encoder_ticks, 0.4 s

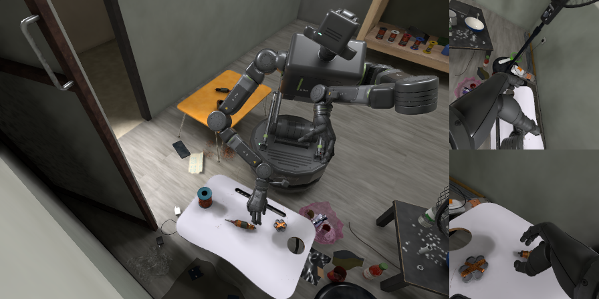R joints 66 33 -79 92 -4 -58 104, 611 -110 349, 20 22 -95, 95 -29 13, 44, tips 15 17 124, 23 76 125, 6 76 125, -10 40 66, -22 39 59. L joints 145 2 -111 141 61 -105 -119, 479 15 714, 77 -48 -41, -33 -86 38, 96, tips 15 12 123, 21 -106 124, 4 -106 125, -13 -107 122, -28 -104 102. Torso joints 19. Camera 1119 -167 1401, -62 -15 -77, -25 97 1
2798,2419,1147,3095,2000,1386,3236,44,15,17,124,23,76,125,6,76,125,-10,40,66,-22,39,59,3698,2076,786,3652,2744,855,698,96,15,12,123,21,-106,124,4,-106,125,-13,-107,122,-28,-104,102,19

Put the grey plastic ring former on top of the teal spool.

2767,2252,1180,3024,1986,1173,3343,44,15,17,124,23,77,125,6,76,126,-10,40,66,-21,39,60,3699,2077,787,3652,2745,855,698,96,15,12,123,21,-106,124,4,-106,125,-13,-107,122,-28,-104,102,18
